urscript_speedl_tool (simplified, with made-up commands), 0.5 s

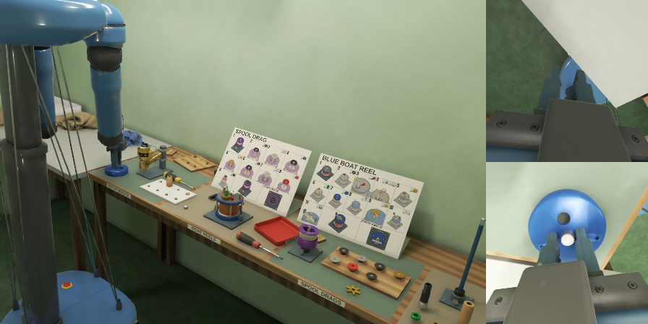R -546 815 1929, 0 100 -1, -22 -1 -98, 25. L -931 733 2006, 0 100 0, 100 0 3, 21. Base. Camera 862, 3 36 93, 100 -8 0

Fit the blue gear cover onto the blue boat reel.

right: speedl(in_tool([0.000, 0.000, 0.009, 0.00, 0.00, 0.00]), a=5)
right: rq_move(255)
left: speedl(in_tool([0.000, 0.000, 0.000, 0.00, 0.00, 0.00]), a=5)
left: rq_move(199)
set_base([0.000, 0.000, 0.000])
